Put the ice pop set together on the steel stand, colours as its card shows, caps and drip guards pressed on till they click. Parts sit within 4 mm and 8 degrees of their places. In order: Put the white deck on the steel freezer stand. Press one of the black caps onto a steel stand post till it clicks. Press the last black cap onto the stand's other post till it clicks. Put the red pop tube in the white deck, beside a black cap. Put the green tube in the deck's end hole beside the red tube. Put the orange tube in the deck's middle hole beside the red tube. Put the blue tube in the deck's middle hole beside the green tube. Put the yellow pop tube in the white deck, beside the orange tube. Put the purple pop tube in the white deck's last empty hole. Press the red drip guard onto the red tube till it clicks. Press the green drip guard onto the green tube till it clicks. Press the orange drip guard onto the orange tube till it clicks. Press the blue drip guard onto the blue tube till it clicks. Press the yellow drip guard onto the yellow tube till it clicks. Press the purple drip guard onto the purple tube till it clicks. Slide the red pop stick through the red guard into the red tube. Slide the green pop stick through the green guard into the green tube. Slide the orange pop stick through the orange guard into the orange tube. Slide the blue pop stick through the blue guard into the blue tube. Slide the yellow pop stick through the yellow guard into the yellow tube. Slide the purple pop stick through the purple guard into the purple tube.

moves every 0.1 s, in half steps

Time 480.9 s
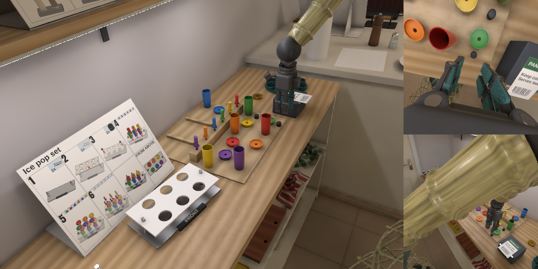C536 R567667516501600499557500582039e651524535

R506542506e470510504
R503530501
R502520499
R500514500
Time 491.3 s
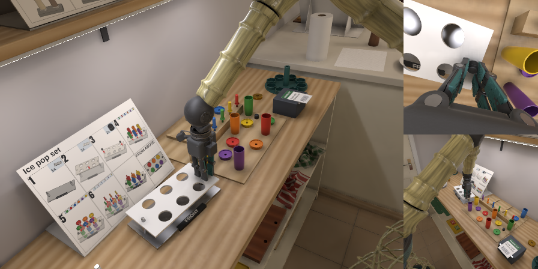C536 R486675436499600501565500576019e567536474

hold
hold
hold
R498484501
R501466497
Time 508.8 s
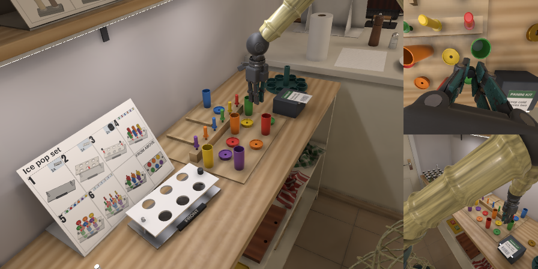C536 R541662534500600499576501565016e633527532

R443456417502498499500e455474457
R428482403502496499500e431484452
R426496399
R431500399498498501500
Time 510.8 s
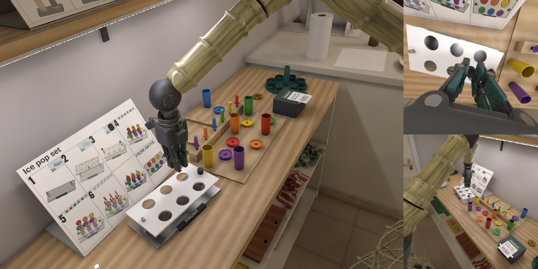C536 R465656425501600500567499575016e562540464

R431504399e453552423
R432508401501498502500e454562425
R436514408501498502500e457566425
R443520422
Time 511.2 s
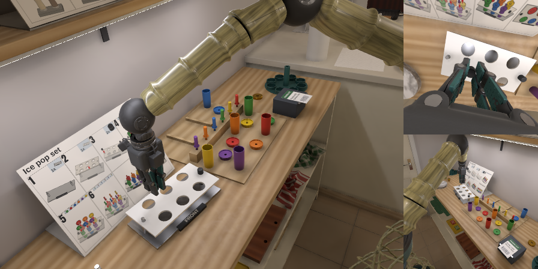C536 R450658403501600500565499576016e551553447

R455524438
R469528458
R481528474
R488524486
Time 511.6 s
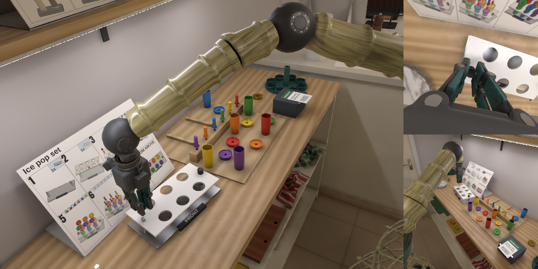C536 R442664393501600500565499576016e546564437

R496520493
R498514497
R500510500
hold
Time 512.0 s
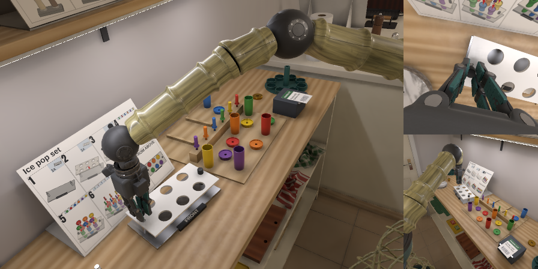C536 R442668392500600500565500576016e545567436

hold
hold
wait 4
R500502500
R500504500
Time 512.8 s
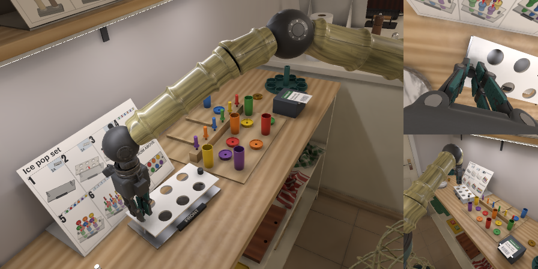C536 R442668392500600500565500576016e545567436

R500506500500498500500
R500508500
R502508499
R502508499
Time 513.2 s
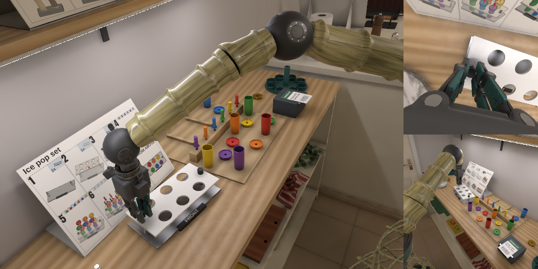C536 R442670392500600500565500576016e545568436

R500508500
R500510500
R500510500
R500510500
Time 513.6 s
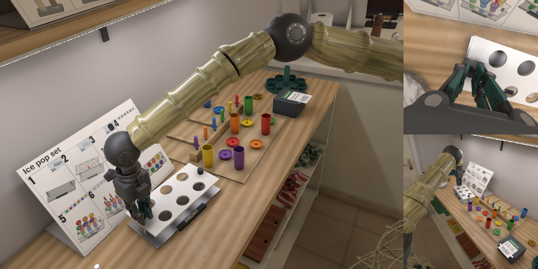C536 R442672392500600500565500576016e545569436

R500510500
R500510500
R502510499
R502510499
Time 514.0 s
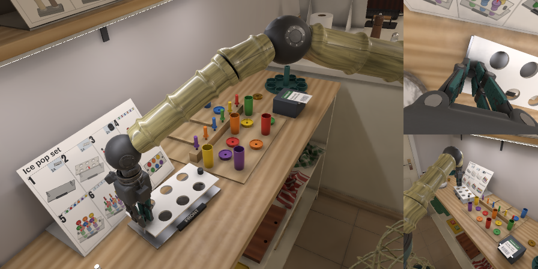C536 R442674392500600500565500576016e544570435

R500510500
R500514500
R500520500500500500500
R502522499
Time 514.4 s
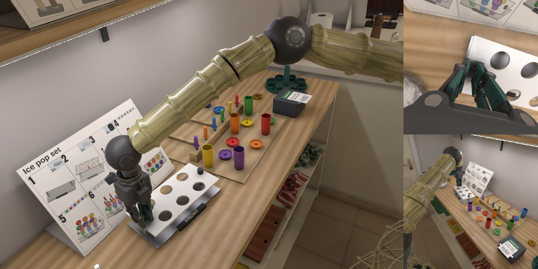C536 R442675392500600500565500576016e544571435

R502524499
hold
R497502499
R500502500
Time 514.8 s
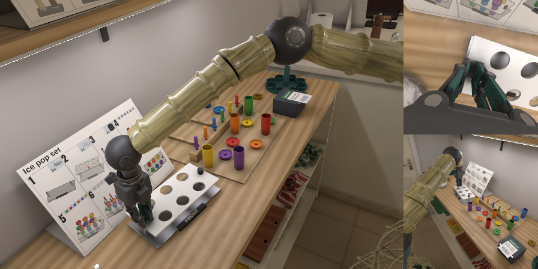C536 R442675392501600500565500576016e544571435

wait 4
R500500500
hold
hold
hold
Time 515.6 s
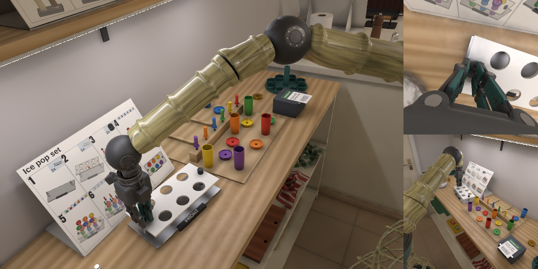C536 R442675392500600500565500576016e544570435

R500500500500500500516
hold
hold
hold
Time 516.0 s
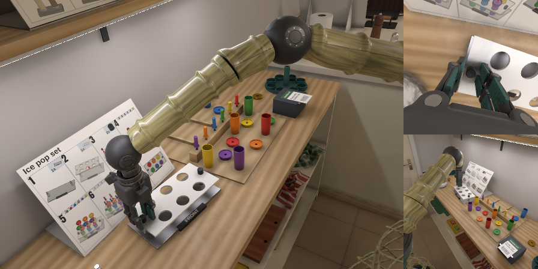C536 R442675392500600500565500576032e544570435

hold
hold
R503480501
R504460502
R509442508
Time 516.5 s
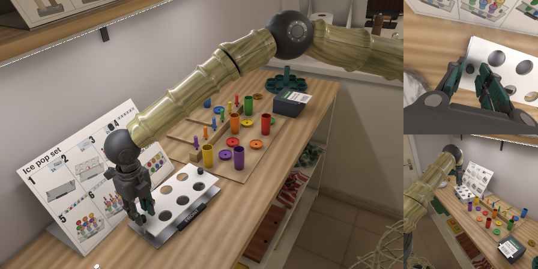C536 R442669392500600500565500576032e545567436

R520434519
R536430539
R553434557e541414559
R568448574e549414573
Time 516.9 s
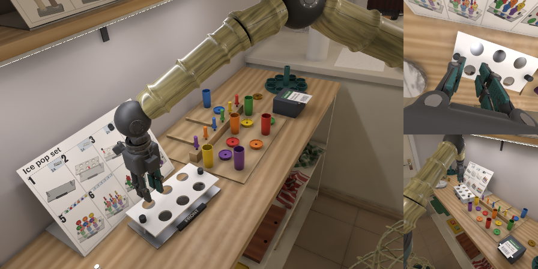C536 R451655402499600500565501576032e552551444

R576464583e554418577
R580478588e556426577
R583488588e556436574
R584496590e556446574
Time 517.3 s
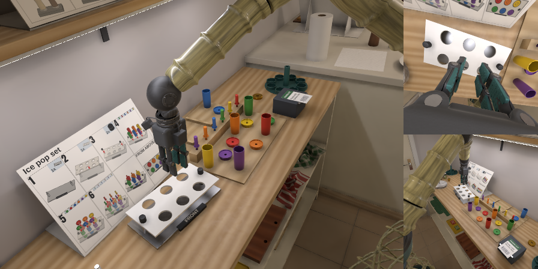C536 R469650421499600500564501576032e564534460

R582498591e555452572
R582500591e556456569
R584502590e559460567
R584502590e561466566
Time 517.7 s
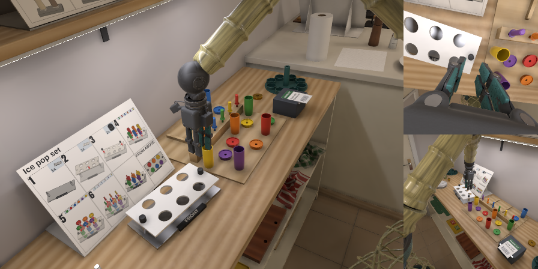C536 R487650441499600500564501576032e577524476

R584500590502500499524e563470565
R581500589
R583500588
R583500588e569478564
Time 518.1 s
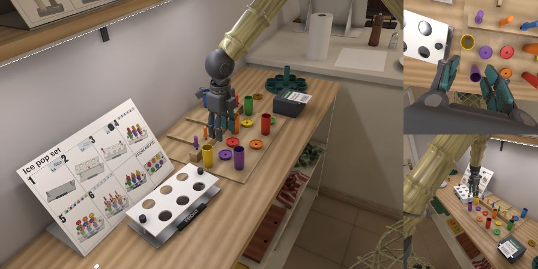C536 R505650460499600500564501576056e592517489

R581500589
R582502591
R583502588e576490560
R582500587
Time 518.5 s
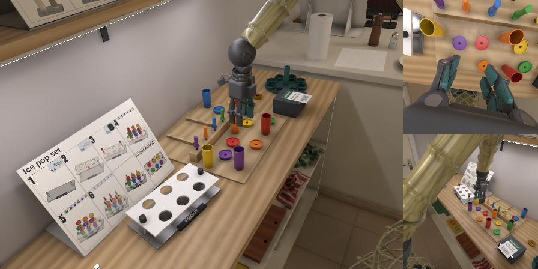C536 R523650480499600500564501576056e609514503

R581502589
R579504586501500497500e576498551
R575508579e573504550
R563512570
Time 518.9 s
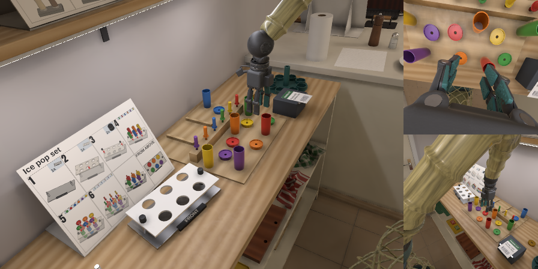C536 R539652498499600499564501576056e626513515

R552516558
R537516541
R525516527
R514516517
